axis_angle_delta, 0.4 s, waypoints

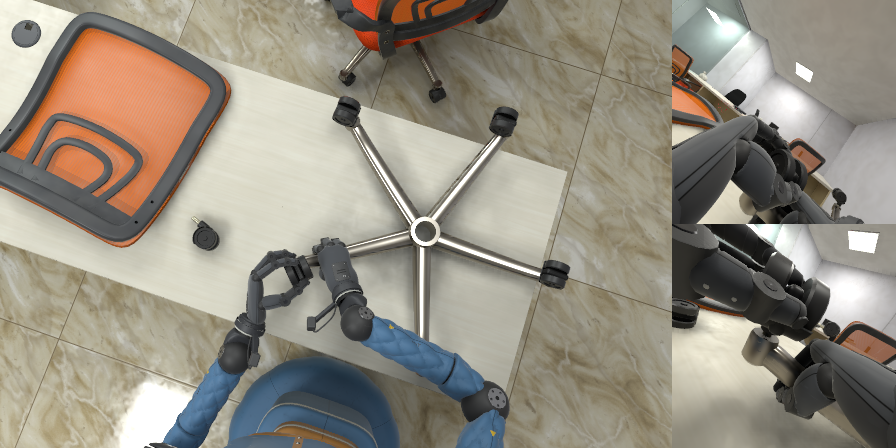R 560 146 33, 19 36 -91, 84 42 34, 0, tips 16 44 121, 24 51 124, 6 48 123, -13 47 119. L 502 175 152, 74 -68 -4, -65 -69 -33, 37, tips 16 -16 123, 25 -66 124, 6 -74 125, -14 -68 121. Camera 458 68 1300, 14 5 -99, 32 -95 0

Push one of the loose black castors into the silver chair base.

right position: 0.0 0.0 0.4; rotation: -0.65 0.73 0.20 0.4; gripper: 0.0; thumb: 0.5 2.6 -1.4; index: -0.2 -1.9 -1.0; middle: 0.0 -0.6 -0.3; ring: 0.0 0.0 0.0
left position: 0.3 0.0 0.0; rotation: -0.29 0.96 0.02 2.6; gripper: 2.3; thumb: 0.2 -3.9 -1.2; index: -0.1 1.6 -0.5; middle: 0.0 1.6 -0.4; ring: 0.0 0.6 -0.2
